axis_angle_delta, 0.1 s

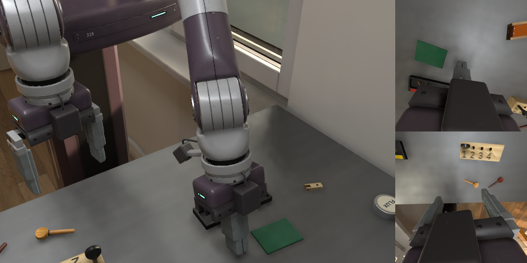R 367 -283 129, 1 0 -100, 0 -100 0, 94. L 579 -137 25, 24 -3 -97, -13 -99 0, 1. Camera 830 -456 513, -59 56 -58, 69 73 0

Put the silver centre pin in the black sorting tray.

right position: 0.0 0.0 0.0
left position: 0.0 0.0 1.0; rotation: 0.50 0.87 0.04 0.1; gripper: 0.4
